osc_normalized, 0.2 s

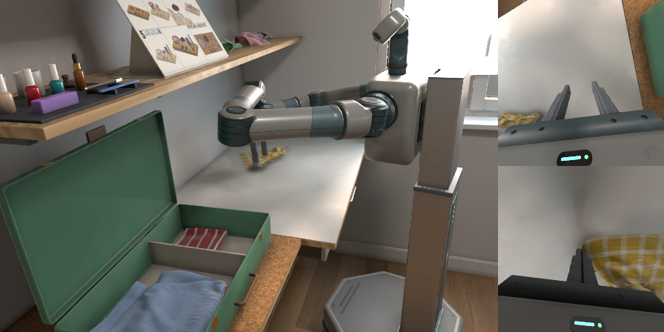R 699 -24 37, 1 -1 -100, 59 -81 1, 2. L 485 245 207, 0 -8 -100, 0 100 -8, 53. Base. Camera -290 1413 738, 54 -75 -38, -83 -56 -7

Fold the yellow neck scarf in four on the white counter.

[-0.071, 0.135, 0.001, 0.003, -0.002, 0.071, 0.98, -0.011, 0.019, -0.004, -0.009, 0.001, 0.007, 0.17, 0.000, 0.000, 0.000]
